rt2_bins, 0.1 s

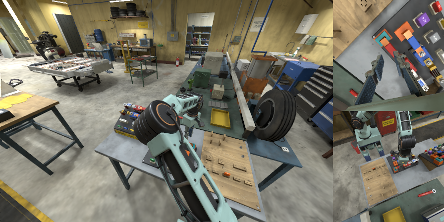R 519 219 121, 0 0 -100, -91 42 0, 30. Base. Camera 1 167 691, 75 30 -59, 37 -93 0

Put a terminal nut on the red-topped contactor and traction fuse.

0 131 109 128 128 128 144 200 128 128 128
